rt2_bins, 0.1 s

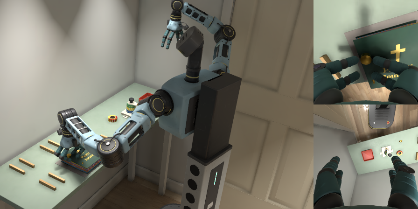R 406 -269 415, 0 0 -100, 0 100 0, 112, tips 19 -66 131, 19 66 131, -19 66 131, -19 -66 131. L 315 479 34, -8 0 -100, -3 -100 0, 25, tips 19 20 109, 19 -21 109, -19 -20 108, -19 20 108. Base. Camera -856 1266 1104, 58 -66 -48, -72 -69 8

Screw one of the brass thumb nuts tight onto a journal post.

0 128 128 128 128 128 128 0 128 128 128 128 128 128 128 128 128 128 128 128 130 125 128 128 128 171 199 128 128 128 128 128 128 128 128 128 128 128 128 128 128 128
